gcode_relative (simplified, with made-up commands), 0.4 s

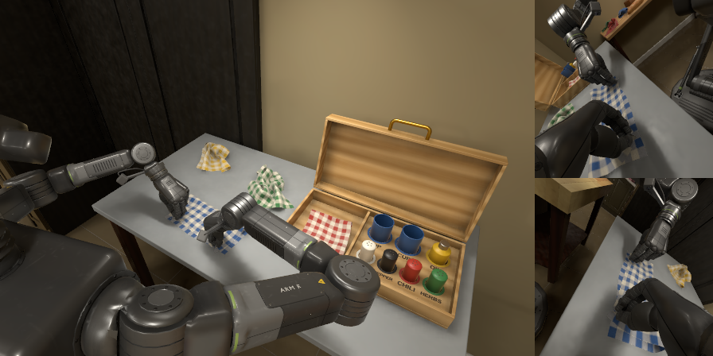R 404 -103 16, 0 0 -100, 48 88 0, 0, tips 17 45 125, 24 56 125, 7 48 126, -10 43 56, -22 42 51. L 474 78 16, 0 0 -100, 28 96 0, 0, tips 17 -41 124, 23 -56 124, 6 -49 126, -10 -43 56, -22 -42 51. Base. Camera -118 -426 724, 75 24 -62, 29 -96 -1

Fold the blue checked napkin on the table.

T1 G91 G1 X-1.7 Y-4.8 Z0.6 A0.0 B0.0 C0.0 S32.9
T1 M100 (thumb) -0.9 -32.3 3.9
T1 M100 (index) 1.3 23.4 1.7
T1 M100 (middle) 0.9 27.4 3.6
T1 M100 (ring) 0.5 -2.6 10.0
T1 M100 (little) 0.4 -1.8 7.1
T2 G91 G1 X1.8 Y4.6 Z0.1 A0.0 B0.0 C0.0 S33.9
T2 M100 (thumb) -1.0 28.6 3.6
T2 M100 (index) 1.2 -16.1 2.3
T2 M100 (middle) 0.9 -27.7 1.2
T2 M100 (ring) 0.3 2.0 8.8
T2 M100 (little) 0.6 2.3 7.0
